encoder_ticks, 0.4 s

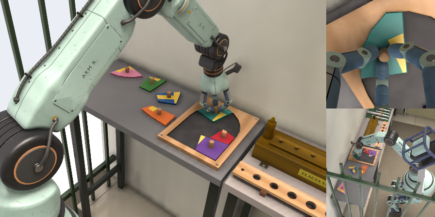R joints 9 32 89 -1 33 137, 587 -103 42, 26 -8 -96, -80 -58 -16, 16, tips 0 -12 146, 16 11 147, -14 11 147. Torso joints 193. Base. Camera -252 -459 678, 67 45 -60, 59 -80 6
2147,2418,3057,2034,2424,3611,16,0,-12,146,16,11,147,-14,11,147,193,0,0,2048

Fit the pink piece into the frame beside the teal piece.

2135,2380,3044,2023,2478,3612,39,0,-27,147,24,14,147,-24,15,147,193,0,0,2048
